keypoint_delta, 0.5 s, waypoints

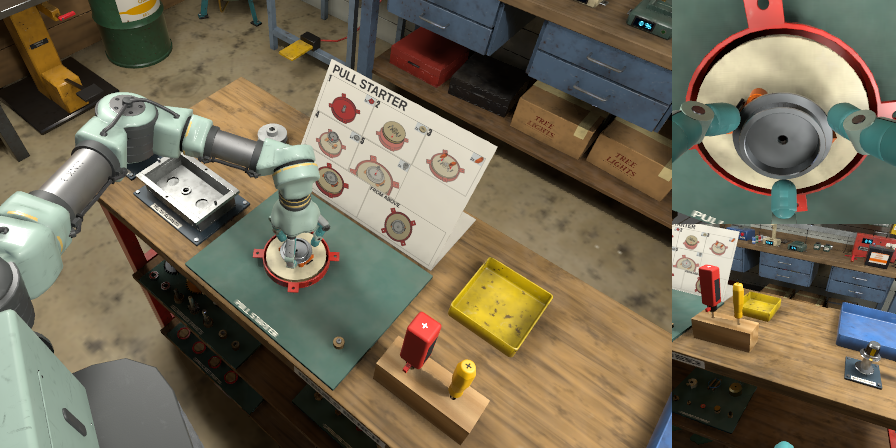R 141 638 -132, 42 12 90, 82 38 -43, 142, tips 0 -82 147, 71 41 147, -71 41 147. L -56 888 642, -1 100 1, 94 1 35, 62, tips 0 39 147, 34 -20 147, -34 -20 147. Base. Camera 950, 2 78 62, 100 -3 0

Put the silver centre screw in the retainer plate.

R500500500 L500471500504500501496499498t500500500i500499500m500500500 B500500500
